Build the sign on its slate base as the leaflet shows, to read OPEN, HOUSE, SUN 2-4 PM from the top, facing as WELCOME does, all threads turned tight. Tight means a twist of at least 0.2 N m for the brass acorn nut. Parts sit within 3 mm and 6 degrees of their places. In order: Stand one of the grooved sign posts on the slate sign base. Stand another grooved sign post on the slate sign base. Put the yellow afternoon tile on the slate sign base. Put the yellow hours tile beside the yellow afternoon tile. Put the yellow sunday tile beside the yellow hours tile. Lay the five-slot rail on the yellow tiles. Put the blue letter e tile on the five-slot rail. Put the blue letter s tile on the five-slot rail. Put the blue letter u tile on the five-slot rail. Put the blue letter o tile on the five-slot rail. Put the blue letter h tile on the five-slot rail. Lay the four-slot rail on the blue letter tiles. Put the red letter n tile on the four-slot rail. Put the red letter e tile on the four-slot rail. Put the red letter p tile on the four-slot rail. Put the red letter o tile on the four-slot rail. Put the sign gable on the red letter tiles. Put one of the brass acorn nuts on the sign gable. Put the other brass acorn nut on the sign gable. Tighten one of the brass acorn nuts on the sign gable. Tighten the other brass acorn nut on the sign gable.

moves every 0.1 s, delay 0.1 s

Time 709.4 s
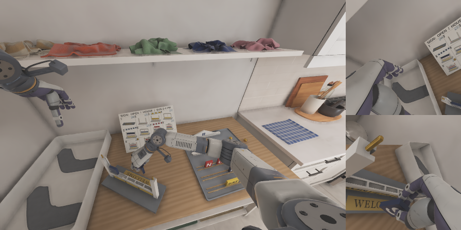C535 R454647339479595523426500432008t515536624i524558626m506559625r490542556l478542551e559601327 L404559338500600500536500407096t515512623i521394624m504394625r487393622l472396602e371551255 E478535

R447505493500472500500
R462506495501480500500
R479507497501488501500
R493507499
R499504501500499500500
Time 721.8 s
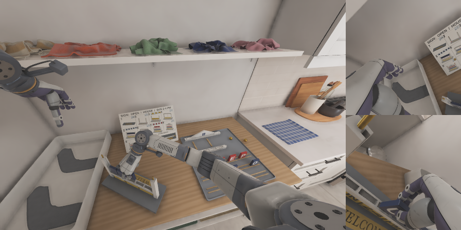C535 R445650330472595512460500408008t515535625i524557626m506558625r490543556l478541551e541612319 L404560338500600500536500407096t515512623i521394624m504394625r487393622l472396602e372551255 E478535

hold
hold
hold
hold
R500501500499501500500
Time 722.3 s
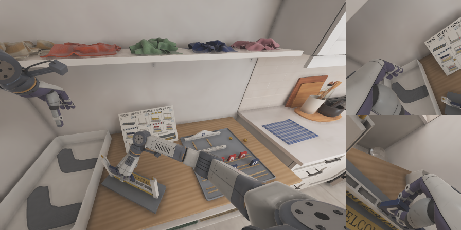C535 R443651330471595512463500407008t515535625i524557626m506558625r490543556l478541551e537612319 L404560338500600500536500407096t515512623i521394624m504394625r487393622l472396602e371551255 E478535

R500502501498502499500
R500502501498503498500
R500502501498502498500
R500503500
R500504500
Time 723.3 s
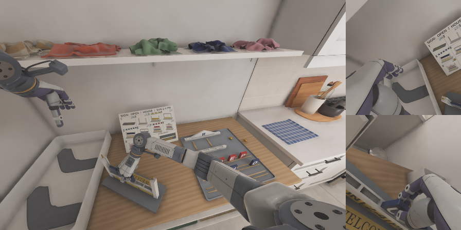C535 R444655330473596510460498408009t515535625i524558626m506559625r490543556l478541551e536612318 L404560338500600500536500407096t515512623i521394624m504394625r487393622l472396602e371551255 E478535

Rt501507498i499496499m500498499
R500500500t500501500i500499500m500499500
Rt500498500i500502500m500502500
Rt500496500i500504500m500504500
Rt500492500i501512500m500509500r500499502l500499501
Rt500493499i499509499r501497503l501497503
Rt500496499i499504499m500503500r500498506l501498505
Rr500499504
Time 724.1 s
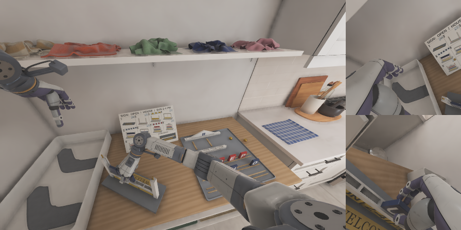C535 R444655330474596510460498408025t515527624i524568626m506567625r490541558l478539553e537612318 L404560338500600500536500407096t515512623i521394624m504394625r487393622l472396602e371551255 E478535

R500494500
R500484500r500500502l500501503
R505477502500503500500r500500502l500500504
R514477504500508500500r500500502l500500503
R530481507500516500500r500500502
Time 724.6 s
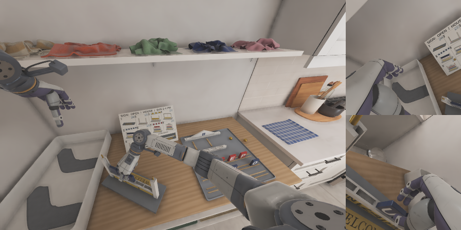C535 R445649331474596511458498409025t515527624i524567625m506566625r490540563l478539559e538611319 L404560338500600500536500407096t515512623i521394624m504394625r487393622l472396602e372551255 E478535

R547485511500524500500r500500502
R560490514500531500500r500500502
R565493516500534500500
R564496516500534500500
R564497516501534500500e567500475
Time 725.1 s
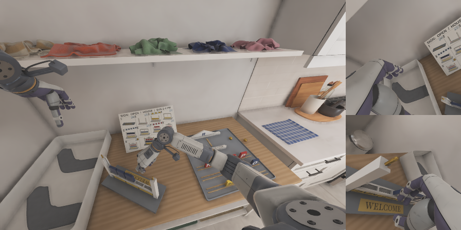C535 R473643338482596523419499442025t515527624i524567625m506566625r490540566l478539559e572614314 L404559338500600500536500407096t515512623i521394624m504394625r487393622l472396602e371551255 E478535

R564498516501535499500
R564497517501535499500
R564497518500534499500
R564497518500534500500
R564497518500535500500
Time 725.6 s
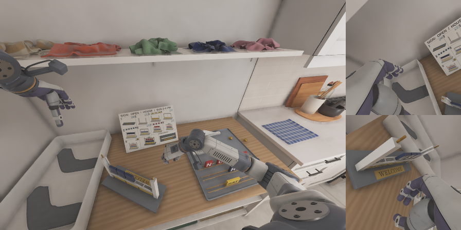C535 R505641346499596529400500496025t515527624i524567625m506566625r490540566l478539559e601609300 L404559338500600500536500407096t515512623i521394624m504394625r487393622l472396602e371551255 E478535

R563496518501534500500e542477470
R564496518501533499500
R564497518501532499500
R565497518500531499500
R564497517500529500500e527468476
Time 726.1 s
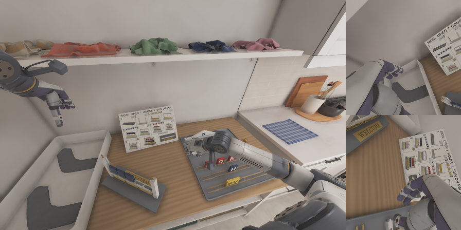C535 R534639354513595527411500545025t515527624i524567625m506566625r490540566l478539559e617598289 L404559338500600500536500407096t515512623i521394624m504394625r487393622l472396602e371551255 E478535

R565498516500527499500e524471475
R566499514500525499500e518480473
R566500513501522499500e513493469
R567501511501519499500e508504466
R569503509500517499500
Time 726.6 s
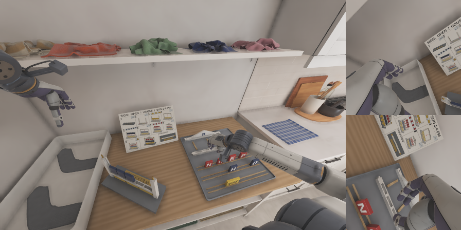C535 R566638361523595520437499577025t515527624i524567625m506566625r490540566l478539559e628587276 L404560338500600500536500407096t515512623i521394624m504394625r487393622l472396602e371551255 E478535

R569504508500515499500
R568505507500512499500
R567508505500510499500
R566513503500509500500
R566519502500509500500
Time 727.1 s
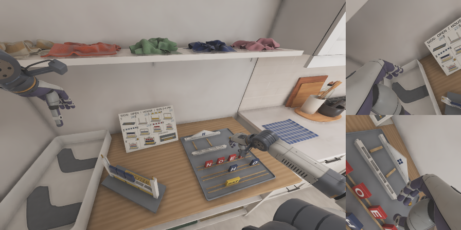C535 R599641363527595514455500589025t515527624i524567625m506566625r490540566l478539559e629591261 L404559338500600500536500407096t515512623i521394624m504394625r487393622l472396602e371551255 E478535

R563525502500508500500e499502490
R560532502500508499500e499501495
R554537501501509499500e498504500
R548540501501509499500e496509503
R538536501500508499500
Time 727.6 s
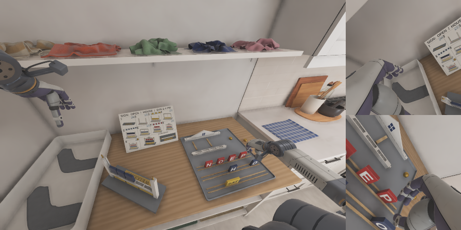C535 R631657364529595510470499595025t515527624i524567625m506566625r490540566l478539559e628593257 L404560338500600500536500407096t515512623i521394624m504394625r487393622l472396602e371551255 E478535

R526527501500506500500
R514516500500504500500
hold
hold
R499500500
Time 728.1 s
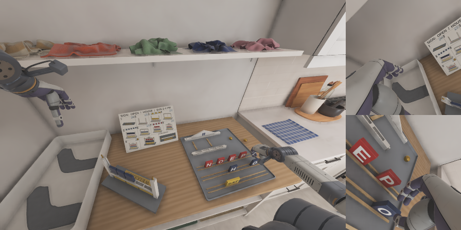C535 R638665364530595508476499597025t515527624i524567625m506566625r490540566l478539559e627596258 L404560338500600500536500407096t515512623i521394624m504394625r487393622l472396602e371551255 E478535

hold
R500502500
R500509500
R500516500501499499500t500504500i500495500m500496500
R500520500
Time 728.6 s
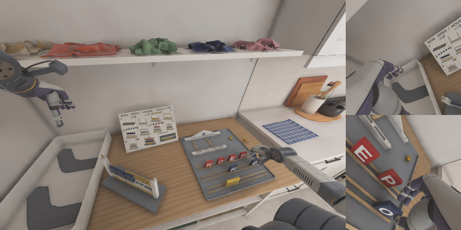C535 R638667364530595508476499597024t515527624i524567625m506566625r490540566l478539559e626596259 L404560338500600500536500407096t515512623i521394624m504394625r487393622l472396602e371551255 E478535

R500518500i500495500m500496500
R500512500t500503500i500494500m500496500
Ri500495500m501496500
Rt500503500i500494499m501496500
Rt500503500i500494499m500495500
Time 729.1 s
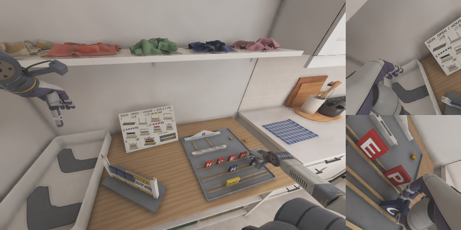C535 R638673364531595509475499597011t515532624i524557626m507559625r490540566l478539559e625599260 L404560338500600500536500407096t515512623i521394624m504394625r487393622l472396602e371551255 E478535

Rt500499500i500499500m500495500
Rm500495500
Rt500505499i499498499m500500499
Rt501511497i499496498m499499498r500500498l501500498
Rt501514496i499495498m499498498r500500497
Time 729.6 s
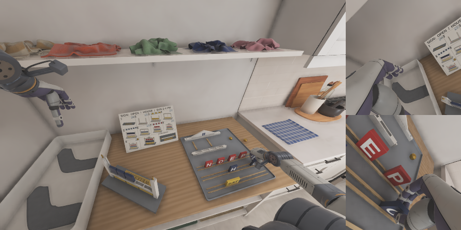C535 R638673364531595509475499597010t515531624i524556625m507556625r490540566l478539559e625599260 L404560338500600500536500407096t515512623i521394624m504394625r487393622l472396602e371551255 E478535

R500494500m500496498l501501497
R499484500t501510497i499494498m500495498r500500497
R490474499r500500497l501500498
R476469495499499500500l500500498
R459469493499497501500r500500497l500500498
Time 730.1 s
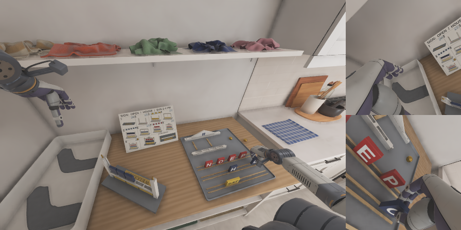C535 R636666363531595509475499597008t515533624i524556625m506556625r490540561l479540555e626597258 L404560338500600500536500407096t515512623i521394624m504394625r487393622l472396602e371551255 E478535

R446472491500495500500
R438476491500492500500r500501497l500501498
R434480491500490500500
R434484492500487500500
R433486492500485500500r500501498l500501498
